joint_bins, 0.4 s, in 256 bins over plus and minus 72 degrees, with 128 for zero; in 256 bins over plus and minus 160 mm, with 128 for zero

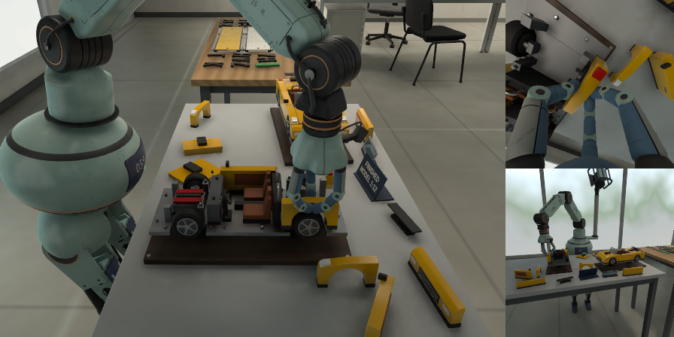R joints 34 43 78 7 56 48, 484 -322 127, -1 6 -100, 6 -100 -6, 13, tips 0 -25 146, 5 6 144, -9 5 143. Torso joints 303. Base. Camera 390 -942 550, -2 87 -49, 100 2 0

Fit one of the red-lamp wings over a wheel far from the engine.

128 130 128 128 126 128 0 128 128 128 128 128 128 128 128 128 128 128 128 128
